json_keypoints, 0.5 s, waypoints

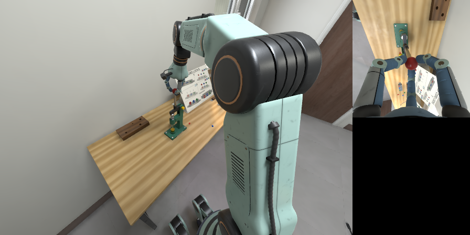R 503 -151 330, 21 3 -98, 92 -33 19, 24, tips 0 -19 146, 17 10 146, -17 11 146. Base. Head -35 42. Camera 52 162 640, 60 -43 -67, -58 -82 0
{"arm": {"points": [478.0, -154.7, 447.1, 482.7, -144.2, 325.6, 523.0, -158.8, 333.8], "thumb": [0.0, -19.1, 145.8], "index": [17.3, 10.0, 145.8], "middle": [-17.5, 10.5, 145.8]}, "base": [0.0, 0.0, 0.000], "head": [-0.618, 0.740]}

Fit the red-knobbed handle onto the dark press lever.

{"arm": {"points": [478.1, -154.8, 447.3, 475.3, -141.6, 324.3, 530.6, -161.7, 335.5], "thumb": [0.0, -32.4, 146.2], "index": [28.3, 16.3, 146.3], "middle": [-28.4, 16.4, 146.2]}, "head": [-0.616, 0.740]}
